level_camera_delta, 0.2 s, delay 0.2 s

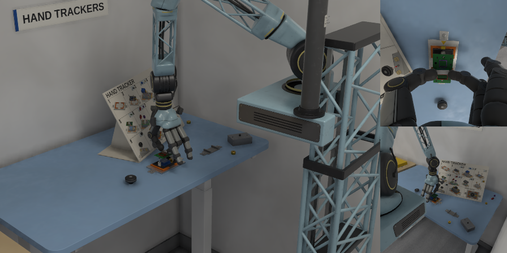R -94 879 1922, 2 100 -2, 74 -3 -67, 22, tips 0 -26 159, 30 95 176, 0 19 161, -30 102 174. Base. Camera 1791, 0 38 93, 100 0 0

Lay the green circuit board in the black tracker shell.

R500504500500500500485t500506497i500500500m500491496r500506496
